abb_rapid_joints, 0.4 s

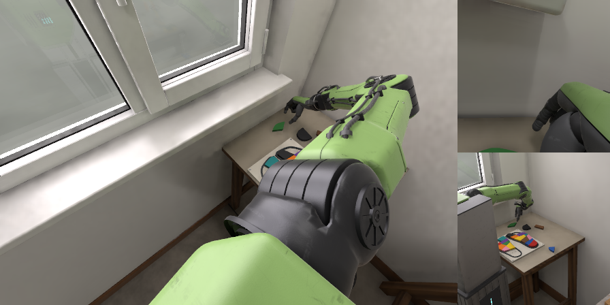R joints -47 81 52 28 121, 298 -708 58, 21 24 -95, 79 -62 2, 34, tips 15 13 124, 15 81 125, 6 43 74, -10 40 66. Torso joints 722. Base. Head -49 56. Camera 97 -54 666, 37 -43 -82, -75 -66 0
MoveAbsJ [-47.5,81.0,51.7,27.8,121.4], vmax, fine, tool0;
g_MoveTo 33.9;
Set_thumb [15.3,13.2,124.5];
Set_index [15.2,80.7,125.5];
Set_middle [6.5,43.5,74.3];
Set_ring [-9.9,40.2,66.4];
Set_torso [722.4];
Set_base [0.0,0.0,0.0];
Set_head [-48.7,55.5];

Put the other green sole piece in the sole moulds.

MoveAbsJ [-50.1,83.7,54.7,33.2,118.3], vmax, fine, tool0;
g_MoveTo 34.0;
Set_thumb [15.3,13.4,124.5];
Set_middle [6.5,43.5,74.4];
Set_ring [-9.9,40.2,66.5];
